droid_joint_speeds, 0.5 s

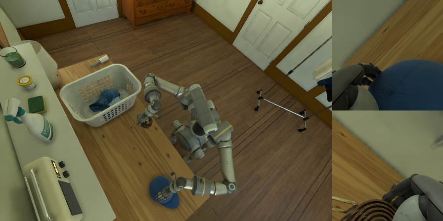R joints 135 59 -76 125 -108 93 -112, 633 -197 301, 3 0 -100, 100 -9 3, 24, tips 13 14 104, 20 50 105, 3 50 105, -10 46 102, -23 48 92. L joints 110 60 -87 105 54 -58 52, 728 253 82, 0 0 -100, -100 6 0, 81, tips 12 23 95, 17 -103 95, 3 -105 95, -10 -100 96, -24 -97 79. Torso joints 125. Camera 896 205 1347, -39 -33 -86, -80 58 14

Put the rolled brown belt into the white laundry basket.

[0.04, 0.34, 0.09, -0.35, 0.02, 0.04, -0.45, 0.89, 0.000, 0.000, 0.000, 0.000, 0.000, 0.000, 0.000, 0.000, 0.000, 0.000, 0.000, 0.000, 0.000, 0.000, 0.000, 0.00, -0.49, 0.01, -0.05, -0.30, -0.68, 0.93, 0.00, 0.002, -0.001, 0.000, 0.000, 0.000, 0.000, 0.000, 0.000, 0.000, 0.000, 0.000, 0.000, 0.000, 0.000, 0.000, 0.001]
